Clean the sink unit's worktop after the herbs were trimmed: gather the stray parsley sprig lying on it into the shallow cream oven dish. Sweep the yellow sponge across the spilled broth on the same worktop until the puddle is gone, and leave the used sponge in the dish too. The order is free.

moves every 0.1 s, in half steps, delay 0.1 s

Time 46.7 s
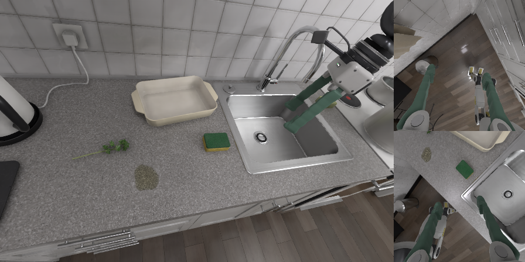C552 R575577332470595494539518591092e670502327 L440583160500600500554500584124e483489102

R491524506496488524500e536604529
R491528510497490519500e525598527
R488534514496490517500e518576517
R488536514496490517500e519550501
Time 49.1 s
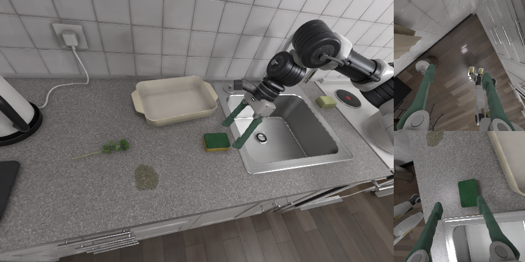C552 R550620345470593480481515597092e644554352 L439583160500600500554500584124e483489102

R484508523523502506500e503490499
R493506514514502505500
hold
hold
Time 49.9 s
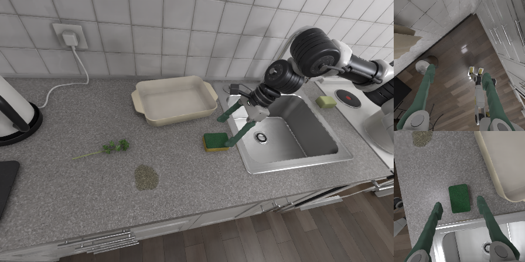C552 R546623349466594494481500598092e644552352 L440583160500600500554500584124e483489102

R490558501
R490558501
R492548502
R494536498
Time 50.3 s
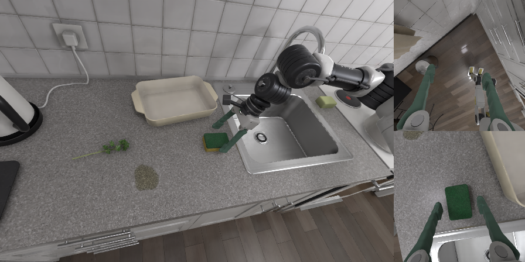C552 R544634349466594493481500598092e642556353 L440583160500600500554500584124e483489102

R496526499
hold
R498504499
hold
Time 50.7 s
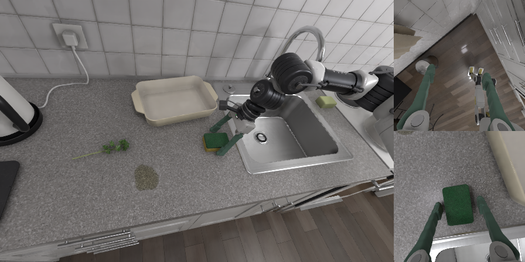C552 R543639349466594493481500598092e641558353 L440583160500600500554500584124e483489102

R500500500500500500460
R502498501500500500460
R502500501500500500460
R500500500
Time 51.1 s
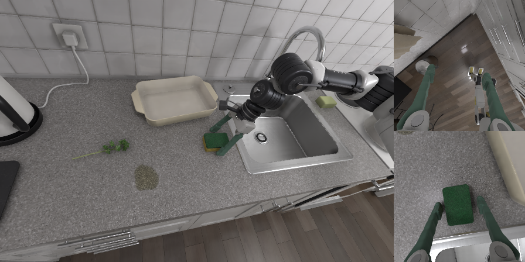C552 R544639349466594494481500598089e642558353 L440583160500600500554500584124e483489102

R500500500500500500463
hold
hold
hold
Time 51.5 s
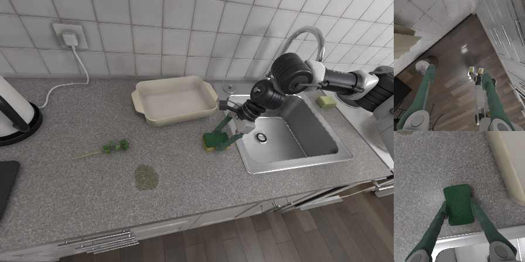C552 R544639349466594494481500598049e642558353 L440583160500600500554500584124e483489102

R500494500
R500484500500500500497
R500474500
R500472500
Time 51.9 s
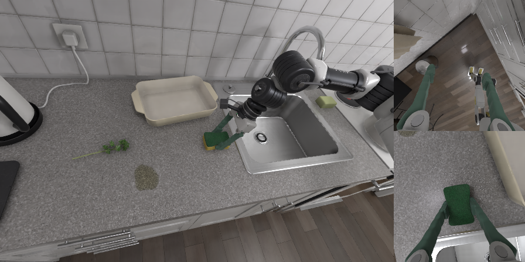C552 R544636349466594494481500598048e642557353 L440583160500600500554500584124e483489102

R500478500
R498488499
hold
hold
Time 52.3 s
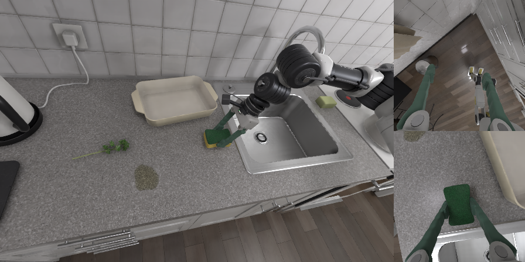C552 R543632349466594494481500598048e642556353 L440583160500600500554500584124e483489102

hold
R491500492
R480500479500502500500
R461502462500504500500
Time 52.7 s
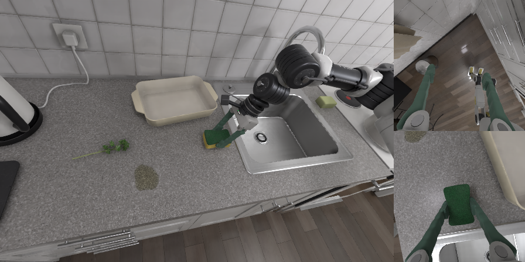C552 R542632348466594493481500598048e641556353 L440583160500600500554500584124e483489102

R445502446500506500500e438498506
R432502433501508498500
R425500425500508500500
R423502421500508500500e403494497
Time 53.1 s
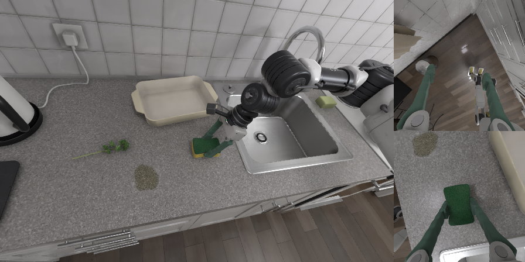C552 R530633335466594496486500599048e629556354 L440583160500600500554500584124e483489102

R424500423500508500500e397482491
R423498424500508500500e395486484
R424500423499508502500e395484477
R422502423499510502500e398476472
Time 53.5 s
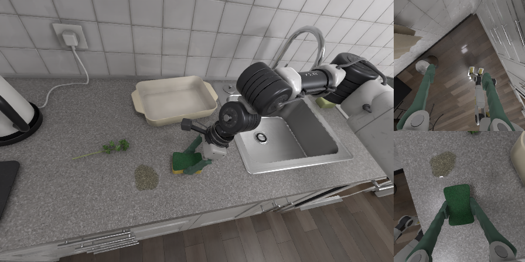C552 R514633319466594497492500600048e607554352 L440583160500600500554500584124e483489102

R423502424500510500500e398482465
R424500422500508500500e398488458
R426502421500508500500e402480453
R427502426500508500500e406474446
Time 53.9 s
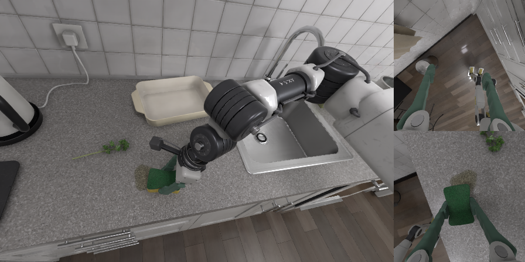C552 R497634302466594500499500600048e584550345 L440583160500600500554500584124e483489102

R431500434501506503500
R448506453501504503500
R469518474500504500500
R483524503
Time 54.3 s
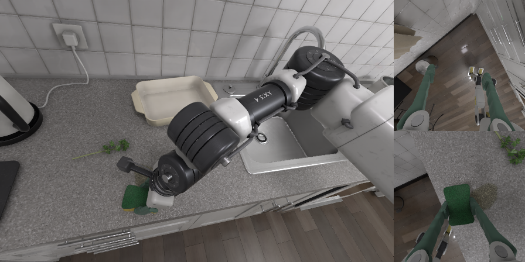C552 R484635290466594501504500600048e567548334 L440583160500600500554500584124e483489102

R496530524
R501522542
R503508550
R504504558
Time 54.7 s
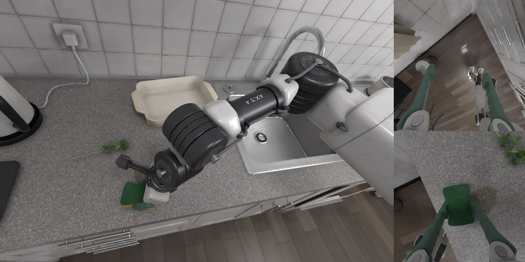C552 R483639296466594502504500600048e567551334 L440583160500600500554500584124e483489102

R504504558e527496521
R504504558
R504502558
R502500562
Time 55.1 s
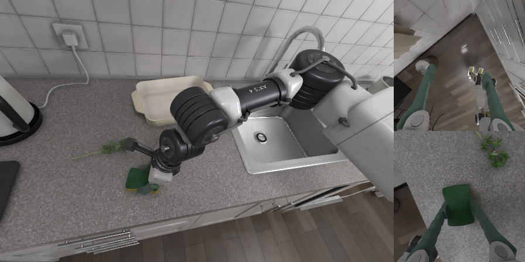C552 R484639307466594501504500600048e572551338 L440583160500600500554500584124e483490102

R503504560
R504502558
R504502558
R502496557e516492508
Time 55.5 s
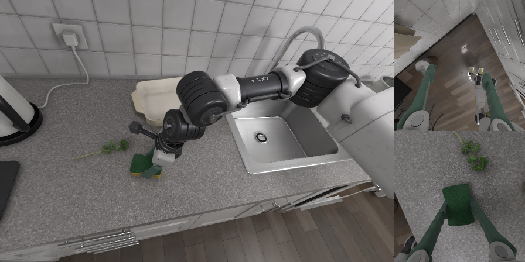C552 R484639319466594501504500600048e577551341 L440583160500600500554500584124e483490102

R504488555e514486507
R503468553e514480507
R502452547e516472506
R499452533
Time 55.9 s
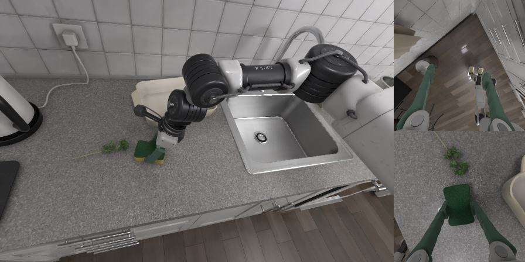C552 R485635331466594501504500600048e581549343 L440583160500600500554500584124e483489102

R500468522
R502488511
R499494504
hold
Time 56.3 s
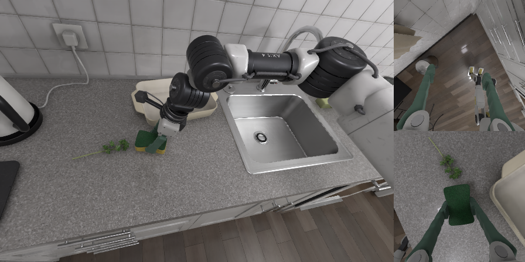C552 R485629335466594501504500600048e583545343 L440583160500600500554500584124e483489102

hold
R501492510
R502482526500502500500
R504466548
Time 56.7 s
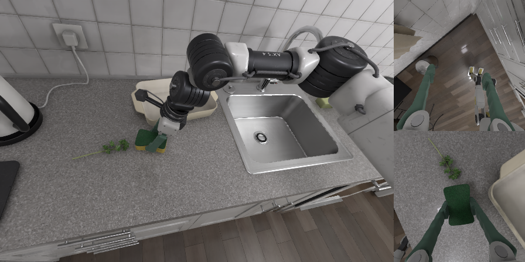C552 R485628337466594502504500600048e583545344 L440583160500600500554500584124e483489102

R507456568500504500500
R511452587500506500500
R512458600500506500500
R511474609500506500500
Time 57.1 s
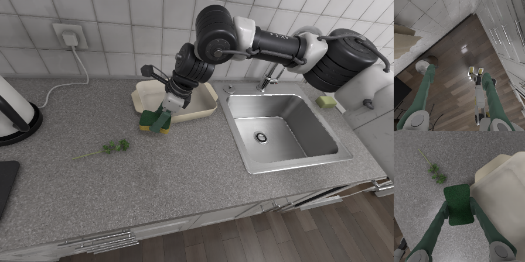C552 R487619352466594502508500600048e585541344 L440583160500600500554500584124e483489102

R510490610500506500500e487486494
R510508603
R509522590503504499500
R506546562
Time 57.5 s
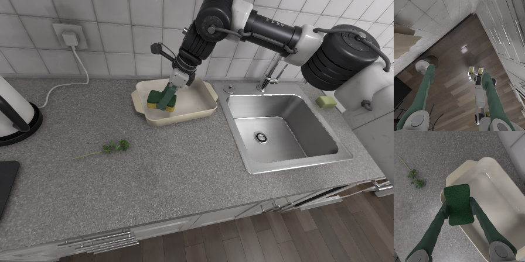C552 R489618375466594502511501599048e582539343 L440583160500600500554500584124e483490102

R504572534
R501574513502502501500
R499562504502502501500
R500544500
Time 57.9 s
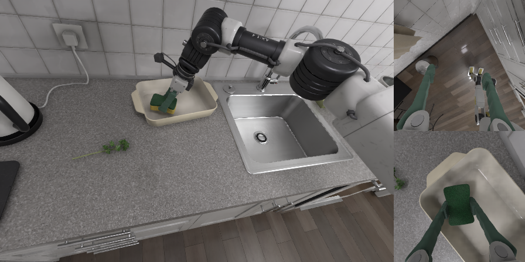C552 R490631381466594504512500599048e579546342 L440583160500600500554500584124e483490102

R500528500500500500532
R500514500
hold
hold
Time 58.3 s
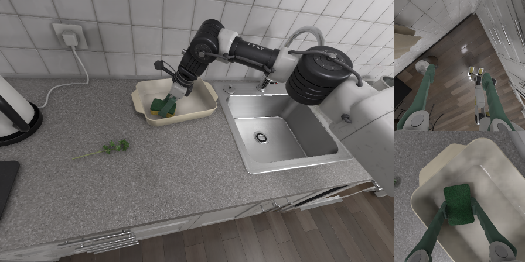C552 R490637381466594504512500599057e578550342 L440583160500600500554500584124e483490102

hold
hold
hold
hold
